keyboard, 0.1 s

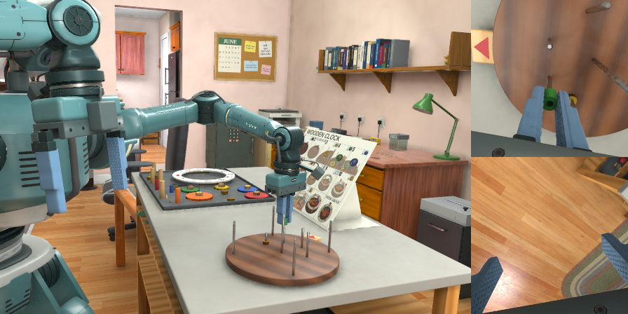R -184 142 518, 12 99 -4, 35 0 94, 110. L 135 338 1015, 0 100 0, -72 0 -69, 14. Base. Camera 424, 0 17 98, 100 -3 0

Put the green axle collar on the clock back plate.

L> f3 x14
